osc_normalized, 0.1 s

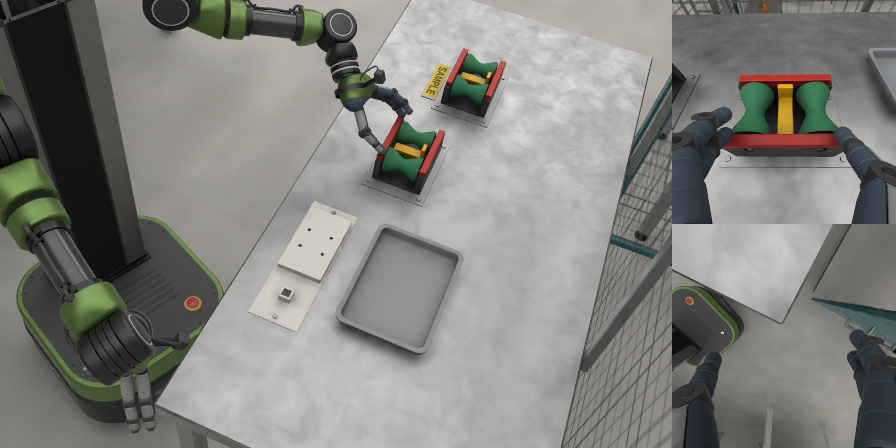R 597 -222 95, 4 1 -100, 84 -54 3, 126, tips 0 -75 146, 12 74 147, -12 74 147. L 434 501 88, 71 34 -61, 37 -92 -9, 105, tips 0 62 146, 12 -60 147, -12 -60 147. Base. Camera 1127 -413 1173, -41 47 -78, 67 74 9

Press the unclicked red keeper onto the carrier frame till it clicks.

[-0.001, -0.002, 0.000, 0.000, 0.000, 0.000, -1.00, 0.000, 0.000, 0.000, 0.000, 0.000, 0.000, 0.000, 0.000, 0.000, 0.001, -0.003, -0.026, 0.000, 0.000, 0.000, -0.69, 0.000, 0.000, 0.000, 0.000, 0.000, 0.000, 0.000, 0.000, 0.000, 0.000, 0.000, 0.000]
